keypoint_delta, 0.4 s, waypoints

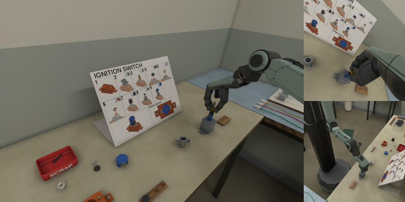R 294 381 596, 3 100 -6, -52 6 85, 9, tips 19 42 148, 31 70 150, 8 71 149, -13 51 68. Base. Camera 508, 4 52 85, 100 -7 0

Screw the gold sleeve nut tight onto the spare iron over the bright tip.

R502500501480501504508500494t503511497i499494498m500495498r500500500 B500500500
